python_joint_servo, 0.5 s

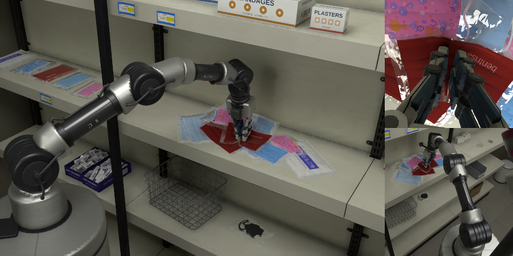R joints 69 60 44 9 62 -32, 319 -651 476, 22 -18 -96, -64 -77 0, 11. Torso joints 210. Camera -992 -227 1270, 85 -16 -49, -18 -98 0
arm.servo_j([1.203, 1.042, 0.773, 0.156, 1.084, -0.564])
arm.gripper.move(0.011)
torso.move(0.210)

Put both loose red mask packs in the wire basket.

arm.servo_j([1.204, 0.855, 1.041, 0.178, 0.895, -0.595])
arm.gripper.move(0.006)
